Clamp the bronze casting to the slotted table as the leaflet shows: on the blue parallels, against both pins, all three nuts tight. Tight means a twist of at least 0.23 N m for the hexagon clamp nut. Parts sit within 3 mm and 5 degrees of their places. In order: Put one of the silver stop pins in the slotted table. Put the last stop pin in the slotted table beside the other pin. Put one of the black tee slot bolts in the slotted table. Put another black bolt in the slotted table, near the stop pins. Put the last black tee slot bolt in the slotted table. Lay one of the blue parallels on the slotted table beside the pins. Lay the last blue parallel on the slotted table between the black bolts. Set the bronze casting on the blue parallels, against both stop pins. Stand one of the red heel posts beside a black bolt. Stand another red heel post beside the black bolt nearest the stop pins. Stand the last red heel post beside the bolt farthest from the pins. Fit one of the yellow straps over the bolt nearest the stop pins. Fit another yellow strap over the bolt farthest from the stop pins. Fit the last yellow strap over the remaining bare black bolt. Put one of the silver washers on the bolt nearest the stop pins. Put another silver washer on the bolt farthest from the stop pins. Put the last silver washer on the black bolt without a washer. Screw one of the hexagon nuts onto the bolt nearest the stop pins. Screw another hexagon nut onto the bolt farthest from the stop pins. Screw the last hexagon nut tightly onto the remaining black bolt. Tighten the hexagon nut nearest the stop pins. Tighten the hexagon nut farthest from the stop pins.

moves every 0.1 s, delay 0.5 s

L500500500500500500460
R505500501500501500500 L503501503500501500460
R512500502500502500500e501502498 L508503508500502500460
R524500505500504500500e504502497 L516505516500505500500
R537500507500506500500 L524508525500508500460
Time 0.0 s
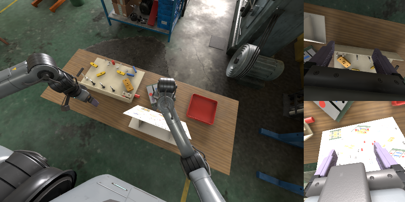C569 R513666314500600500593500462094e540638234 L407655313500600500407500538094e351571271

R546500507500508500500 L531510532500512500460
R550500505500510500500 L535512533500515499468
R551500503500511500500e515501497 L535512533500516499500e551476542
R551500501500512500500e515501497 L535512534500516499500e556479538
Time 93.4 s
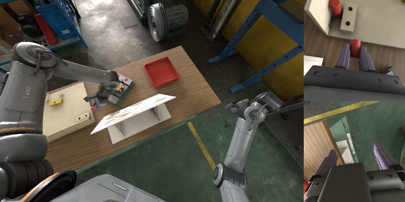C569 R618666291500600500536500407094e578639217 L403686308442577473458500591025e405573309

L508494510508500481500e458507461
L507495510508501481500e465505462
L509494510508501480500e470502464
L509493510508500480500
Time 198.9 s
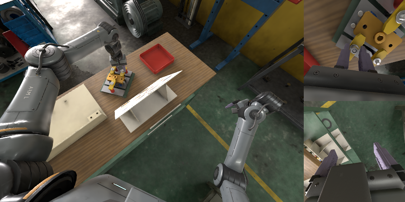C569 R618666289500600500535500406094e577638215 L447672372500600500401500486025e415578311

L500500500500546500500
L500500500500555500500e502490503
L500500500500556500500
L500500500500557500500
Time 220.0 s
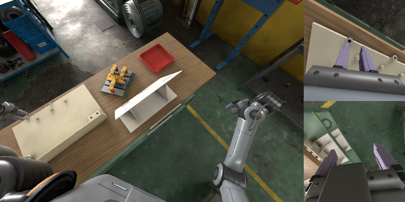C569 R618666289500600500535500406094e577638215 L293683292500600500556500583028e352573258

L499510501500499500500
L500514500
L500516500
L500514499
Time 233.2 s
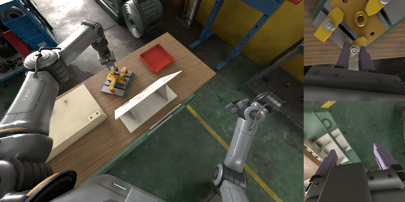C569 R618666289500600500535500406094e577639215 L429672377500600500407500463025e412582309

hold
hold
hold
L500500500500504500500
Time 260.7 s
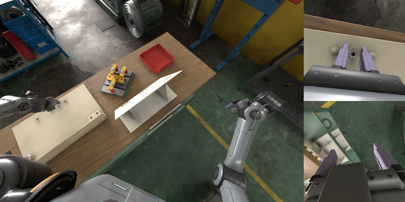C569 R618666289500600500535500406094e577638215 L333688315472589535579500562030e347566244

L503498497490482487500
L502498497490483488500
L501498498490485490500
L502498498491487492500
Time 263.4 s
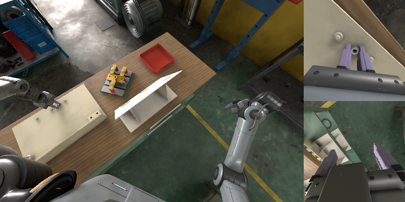C569 R618666289500600500535500406094e577638215 L335692313500600500535500594017e352571260

L535484513500481500500
L544486516500476500500
L546488517500472500500
L547488518500468500500
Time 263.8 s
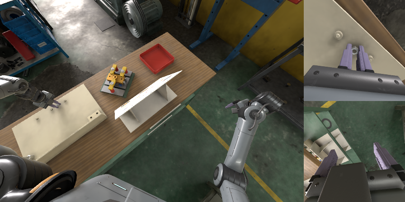C569 R618666289500600500535500406094e577638215 L335690313500600500534500594016e352571260

L547488517500466500500
L547488517500465499500
L546488517500464499500
L546489517500463500500
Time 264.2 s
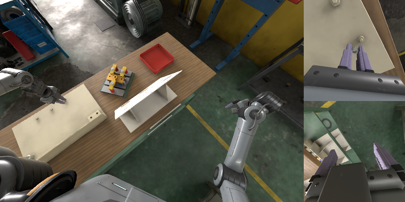C569 R618666289500600500535500406094e577638215 L351683319500600500504500600016e352569258

L545489517500463500500e513500525
L545488516500463499500e515498526
L545488517500464499500e517498528
L546489517499464500500
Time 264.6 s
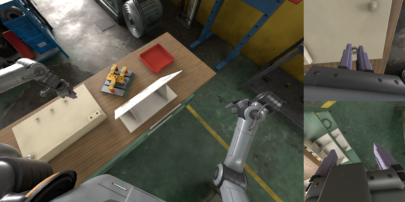C569 R618666289500600500535500406094e577638215 L372678326500600500453500588016e354570264

L547488517499464500500
L547488517500466499500
L547488517500469500500
L546488516500472500500
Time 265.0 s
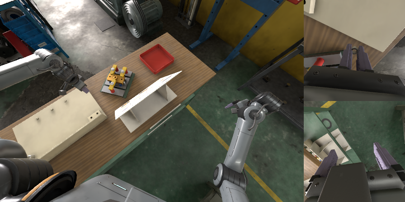C569 R618667289500600500535500406094e577639215 L392673334500600500413500550016e360571274

L543489516500476500500
L531492512500483500500e522497517
L519495507500490500500e515496512
L509497503501495499500
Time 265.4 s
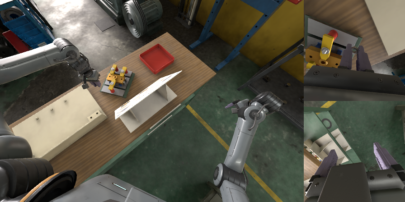C569 R618666289500600500535500406094e577639215 L413667341500600500400500499016e370570287

hold
L500500500500500500500
hold
L500501500
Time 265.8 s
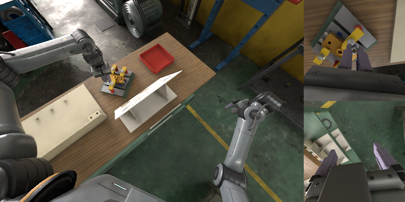C569 R618666289500600500535500406094e577639215 L429663347500600500405500468016e381570297

L500507500500499500500
L500513500500498500500
L500516500500497500500
L500515500500497500500
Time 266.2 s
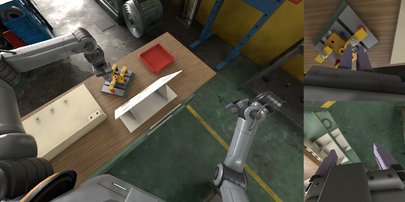C569 R618666289500600500535500406094e578638215 L431662348500600500406500466016e383569298

L500512499
L500508500
L500507500
L500506500
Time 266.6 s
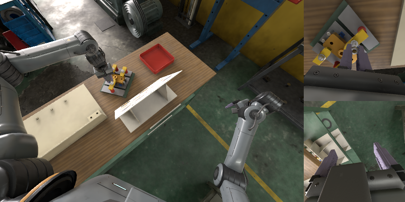C569 R618666289500600500535500406094e577638215 L431666348500600500407500464016e383571298

hold
hold
L500501500500524500500
L501501500500548500500
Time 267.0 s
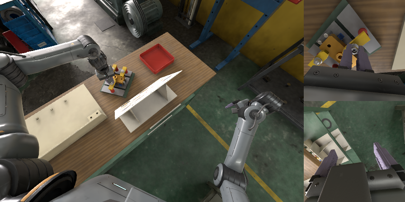C569 R618666289500600500535500406094e577638215 L431671348500600500408500462016e384573299

L501501500500557500500e502492501
L501501500500558500500
L500501499500557500500
L500501499500557500500e502494502
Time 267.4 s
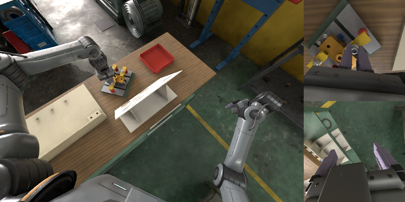C569 R618666289500600500535500406094e577638215 L431672348500600500406500466016e385574299

L500501499500557500500
L500501500500557500500e503492502
L500501500500557500500
L501501499500557500500
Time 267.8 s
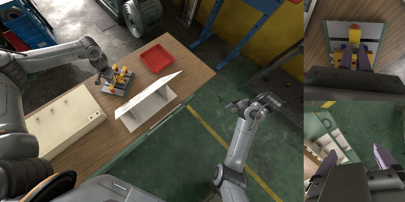C569 R618666289500600500535500406094e577638215 L431672348500600500408500540016e386571300

L501501499500557500500e502492503
L500501499500557500500
L500501499500557500500
L500501499500557500500
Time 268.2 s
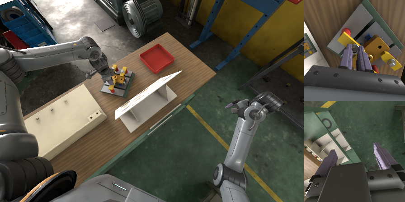C569 R618666289500600500535500406094e577639215 L431672348500600500482500598016e386568300

L500501500500557500500e500501500
L500501500500557500500
L500501499500557500500e500499500
L500501499500557500500e498503499
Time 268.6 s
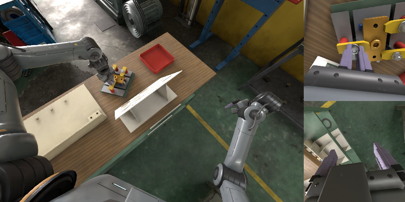C569 R618666289500600500535500406094e577639215 L431672348500600500564500577016e388565301

L500501500500557500500
L500501500499557500500e499502501
L500501500499557500500
L500501499500556500500e501499500
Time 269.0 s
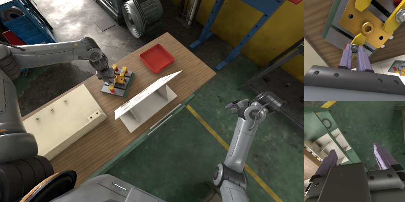C569 R618666289500600500535500406094e577639215 L431672348500600500600500501016e388564301

L500500499500556500500e498502499
L500500500500557500500
L500500500499557500500
L500500500499553500500
